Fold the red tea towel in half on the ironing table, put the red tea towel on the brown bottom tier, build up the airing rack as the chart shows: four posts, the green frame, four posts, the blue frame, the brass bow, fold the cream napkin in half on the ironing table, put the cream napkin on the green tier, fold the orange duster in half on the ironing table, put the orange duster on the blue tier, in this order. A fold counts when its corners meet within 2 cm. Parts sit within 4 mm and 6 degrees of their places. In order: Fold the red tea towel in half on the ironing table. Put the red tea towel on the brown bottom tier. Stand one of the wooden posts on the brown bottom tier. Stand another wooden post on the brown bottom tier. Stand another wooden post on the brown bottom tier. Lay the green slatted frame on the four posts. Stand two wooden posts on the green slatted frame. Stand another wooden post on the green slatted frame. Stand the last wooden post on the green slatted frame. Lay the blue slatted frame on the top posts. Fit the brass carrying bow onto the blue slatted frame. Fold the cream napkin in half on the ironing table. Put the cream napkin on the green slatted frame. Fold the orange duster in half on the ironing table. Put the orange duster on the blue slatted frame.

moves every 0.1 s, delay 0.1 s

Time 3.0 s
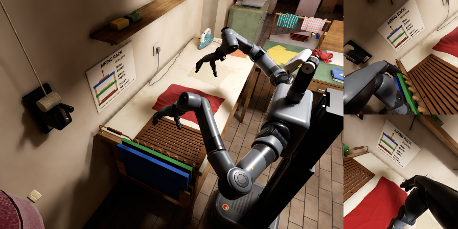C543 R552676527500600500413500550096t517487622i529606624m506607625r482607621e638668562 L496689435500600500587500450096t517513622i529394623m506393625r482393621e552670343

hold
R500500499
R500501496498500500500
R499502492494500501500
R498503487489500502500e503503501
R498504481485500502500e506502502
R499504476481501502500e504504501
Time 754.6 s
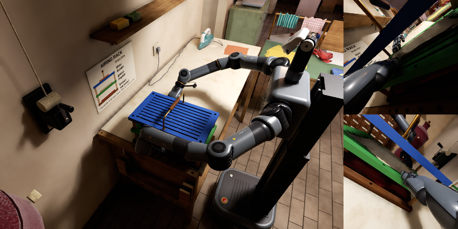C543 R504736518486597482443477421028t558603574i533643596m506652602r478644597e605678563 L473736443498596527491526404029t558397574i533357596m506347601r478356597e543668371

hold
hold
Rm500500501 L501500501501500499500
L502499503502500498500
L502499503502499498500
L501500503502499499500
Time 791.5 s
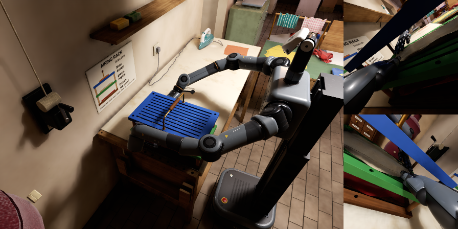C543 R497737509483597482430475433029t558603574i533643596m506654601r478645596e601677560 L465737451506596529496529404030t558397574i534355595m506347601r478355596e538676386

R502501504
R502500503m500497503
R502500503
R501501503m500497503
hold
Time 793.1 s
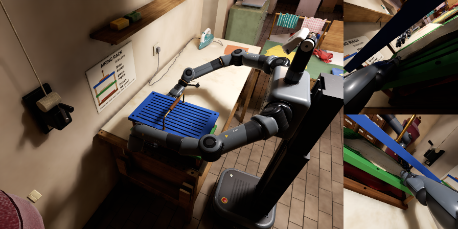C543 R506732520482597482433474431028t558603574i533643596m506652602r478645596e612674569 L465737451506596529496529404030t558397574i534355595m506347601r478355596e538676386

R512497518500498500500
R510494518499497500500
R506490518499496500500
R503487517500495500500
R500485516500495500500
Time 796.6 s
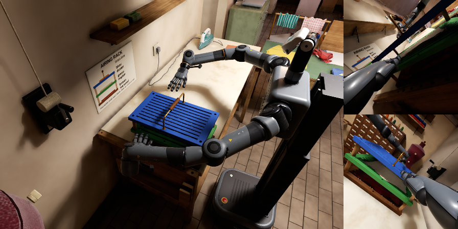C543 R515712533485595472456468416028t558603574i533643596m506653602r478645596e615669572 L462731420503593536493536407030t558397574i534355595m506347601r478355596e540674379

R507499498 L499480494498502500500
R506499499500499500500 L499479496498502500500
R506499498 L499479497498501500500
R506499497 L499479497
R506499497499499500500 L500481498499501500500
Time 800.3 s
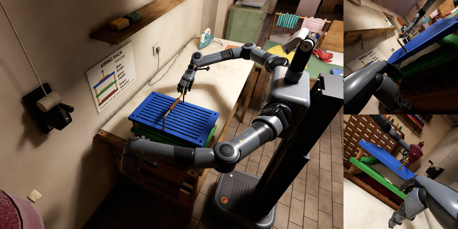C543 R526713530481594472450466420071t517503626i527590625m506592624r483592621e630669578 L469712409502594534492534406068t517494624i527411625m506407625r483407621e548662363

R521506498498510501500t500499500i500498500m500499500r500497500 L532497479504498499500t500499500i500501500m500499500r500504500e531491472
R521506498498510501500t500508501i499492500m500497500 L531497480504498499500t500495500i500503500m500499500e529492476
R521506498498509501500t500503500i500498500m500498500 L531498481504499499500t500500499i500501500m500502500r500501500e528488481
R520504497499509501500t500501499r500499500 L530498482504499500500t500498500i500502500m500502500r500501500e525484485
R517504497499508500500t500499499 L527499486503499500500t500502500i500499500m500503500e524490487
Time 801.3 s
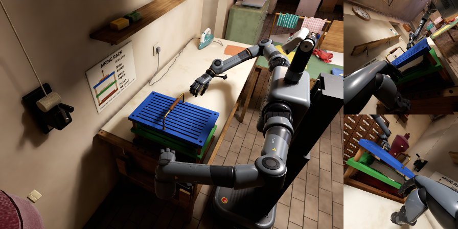C543 R546718527469592476428460443054t517512624i527582625m506584625r484585621e658663581 L500710390500589545499545411060t517491624i527415625m506415625r484415621e580653340

R517504497499508502500 L530497491504498500500e537521485
R519505496499510502500 L534497491504497500500e544529487
R520505495500511502500 L536498492504497500500e547532490
R519504496500510502500 L537498493504498500500e547532495
R519504496499510502500 L537498495503498499500e546532500
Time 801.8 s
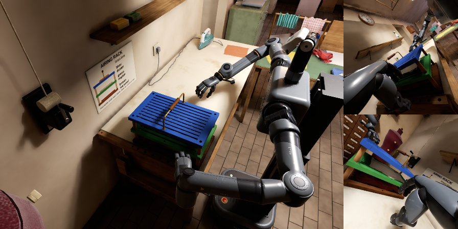C543 R556720525461590481420457457059t517509624i527585625m506585625r484585621e670661579 L518709385497586551503551414060t517491624i527415625m506415625r484415621e605669334

R519505496498510501500 L537498498504498499500e544533505
R517504496499509501500 L536498500504498500500e540531509
R515503496499508502500 L532499500503498500500e535525511
R512502496499507502500 L525500500502498499500e527520511
R508502497500505501500 L518499501502499499500e518517510
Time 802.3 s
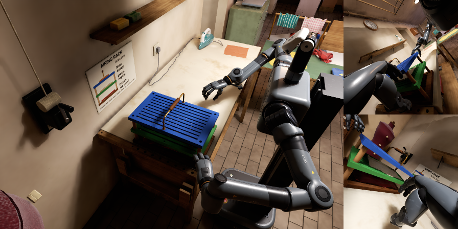C543 R565722523456589486416454473059t517509624i527585625m506585625r484585621e680663576 L537708384494583556507556418060t517491624i527415625m506415625r484415621e626684338

R504501499500503500500 L510499501
hold
hold
R500500500
L500500500
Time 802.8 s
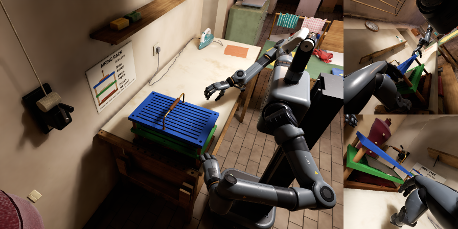C543 R566722522455588487415453476059t517509624i527585625m506585625r484585621e681662576 L540707384494582557508557418060t517491624i527415625m506415625r484415621e629686340

hold
hold
R498500501 L490500500e490508501
R496499502500501499500 L478499499499500500500e478514501
R493498504500501498500 L467498499498500500500
R492497505501501498500 L459497500497499500500
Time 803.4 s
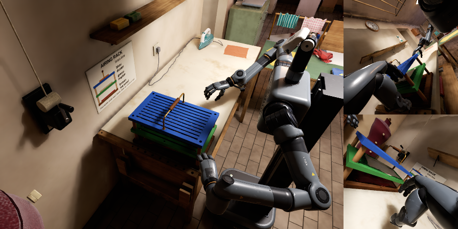C543 R565722523456589488414454477059t517509624i527585625m506585625r484585621e679661577 L534707384495583556508557418060t517491624i527415625m506415625r484415621e620689339

R492497506501502498500 L457495502497499499500
R491496506501502497500 L457492503497499500500e458488495
R491496506501502497500 L458491506497499500500
R491496507501502498500 L459490509497499500500
R490495508500502498500 L460489512496499500500
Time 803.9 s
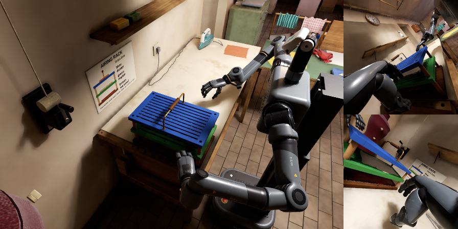C543 R561720526459591490412458479059t517509624i527585625m506585625r484585621e675657578 L513704385495585552509552415060t517491624i527415625m506415625r484415621e601685338

R490494508500503498500 L461488516496499501500e464483504
R490495508501503497500 L463486519497497501500
R490495507501502497500 L465484521498495500500
R490494507501502498500 L468482523498495500500
R490493507501503498500 L470480525498495501500e476485508
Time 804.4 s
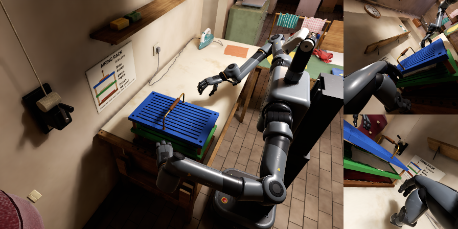C543 R555717531464593493409463483059t517509624i527585625m506585625r484585621e669655579 L490696396494588547513547413060t517491624i527415625m506415625r484415621e578676342

R490493508500503498500 L472479526499495501500e476485509
R490493508500503498500 L473478527499495500500e477485510
R490493507501502497500 L475477528499494500500
R489493507501502497500 L476476529499494500500
R488492508501503498500 L479476531498495500500
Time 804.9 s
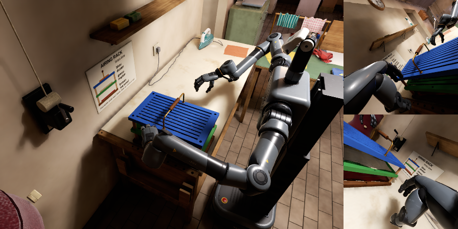C543 R550714535468594495407467487059t517509624i527585625m506585625r484585621e666653580 L477685409491590543521544413060t517492624i527415625m506415625r484415621e568669347

R488492509501503497500 L483476533498494501500
R487491510500504497500 L489478536499491501500
R487490509500504497500 L496479539499489500500
R489491508501503497500 L502481541499489500500
R490492508501503498500 L505484542499490500500e496483503
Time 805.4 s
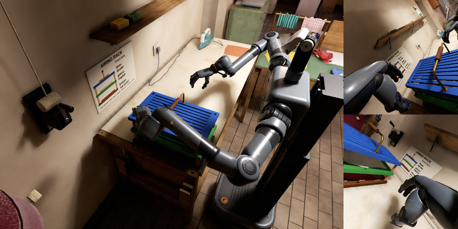C543 R543710540473596497404473492059t517509624i527585625m506585625r484585621e660652581 L469673427486591538534541415060t517492624i527415625m506415625r484415621e559664352

R490493507500503498500 L508487543499491500500
R491493507500503498500 L511488543499491500500
R492493506500503498500 L514491543499491499500
R492493506501503498500 L516492542500491500500
R492493505501503498500 L519495542500490500500
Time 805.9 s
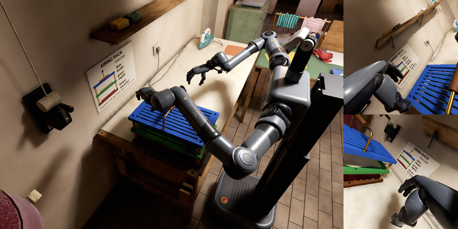C543 R538706544477597499403477498059t517509624i527585625m506585625r484585621e655651581 L474666449480593532549538421060t517492624i527415625m506415625r484415621e556657355

R493493505500503497500 L521497540499489499500
R494494505500503497500 L522498539499487499500
R494494505500503498500 L524498539500487500500
R495494504500503498500 L525498537500487500500
R496494503500502498500 L526499535499487499500
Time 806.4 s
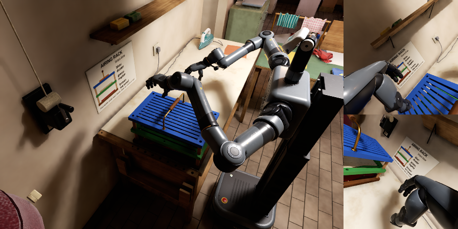C543 R534702548482598501402482504059t517509624i527585625m506585625r484585621e650651581 L487664473474593525567536435060t517492624i527415625m506415625r484415621e546660367

R496494503500502498500 L525499531499489499500
R497495503500502498500 L522499526500491500500
R498497502 L517500519500493500500
R499498501500501499500 L512500512499495499500
L507500506
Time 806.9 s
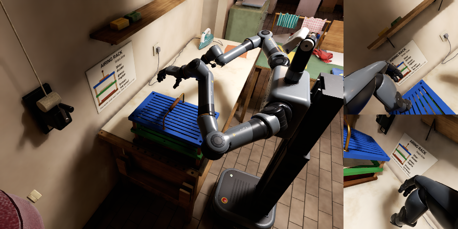C543 R533700549485599501401485507059t517509624i527585625m506585625r484585621e648650581 L498663486471594520578535448060t517492624i527415625m506415625r484415621e539662379

R500499499
hold
hold
L500499500
R500495500e500493500 L500494500e501493498
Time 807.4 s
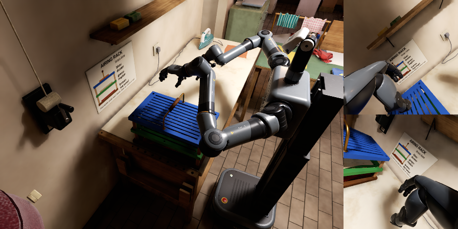C543 R533700549486599501401486507059t517509624i527585625m506585625r484585621e648650581 L500663487472594518579534449060t517492624i527415625m506415625r484415621e538662381

R500486500e500485500 L500486500e501484498
R501480500e500479500 L500481500e500479499
R501480500e500479500 L501480499e500479499
R500483500e500482500 L501483499e500483499
R500491500 L500491500e500491500
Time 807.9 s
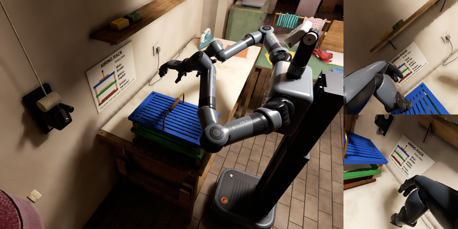C543 R533691549486599501401486507059t517509624i527585625m506585625r484585621e648640581 L500655487472594518579534449060t517492624i527415625m506415625r484415621e538652381

hold
hold
hold
hold
hold
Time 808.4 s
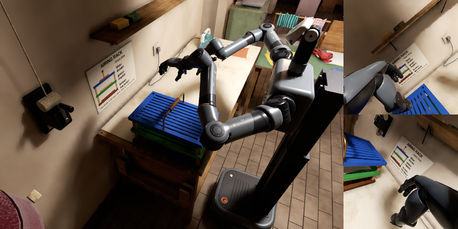C543 R533690549486599501401486507059t517509624i527585625m506585625r484585621e648639581 L499654487472594518579534449060t517492624i527415625m506415625r484415621e538651381

B500500498
B500500493
B500500486
B500500479
B500500472
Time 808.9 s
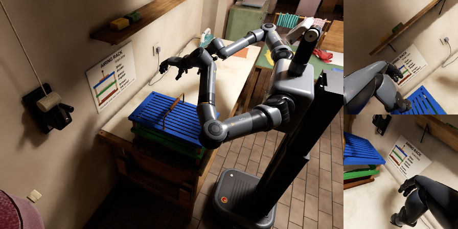C543 R535690552486599501401486510059t517509624i527585625m506585625r484585621e650639581 L500653491472594519578534447060t517492624i527415625m506415625r484415621e536651383

L501499501 B500500467
R501500501 B500500461
L500500501 B500500456
B500500451
L501500501 B500500446
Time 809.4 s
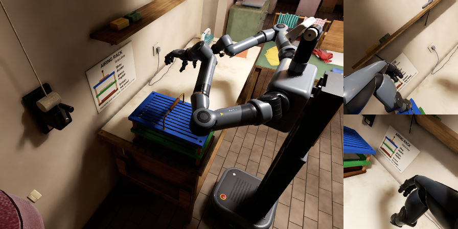C543 R554690569487599504404486526059t517509624i527585625m506585625r484585621e673639579 L509653515476594523568534435060t517492624i527415625m506415625r484415621e527651403

B500500441
B500500436
R502499500 L501499500 B500500432
L501499500 B500500429
R501500500 B500500425
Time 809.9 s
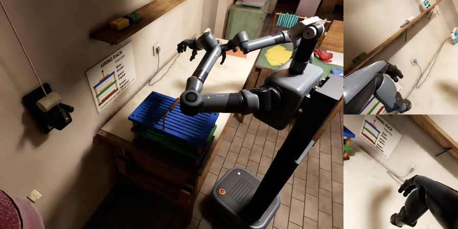C543 R582690587488599506412486546059t517509624i527585625m506585625r484585621e697639571 L527653544481594528552534422060t517492624i527415625m506415625r484415621e520651427

R500500500500501500500 B500500422
B500500420
B500500418
L501500500 B500500416
B500500415
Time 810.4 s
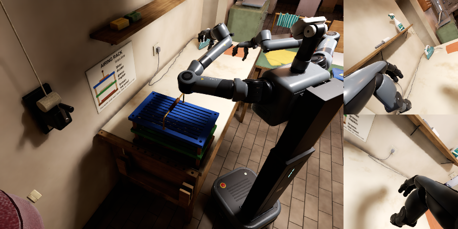C543 R626690600490599510431486571059t517509624i527585625m506585625r484585621e730639552 L560653576491594532527534410060t517492624i527415625m506415625r484415621e519651466

B500500415
B500500416
R501500499 L500499499 B500500416
B500500417
B500500418
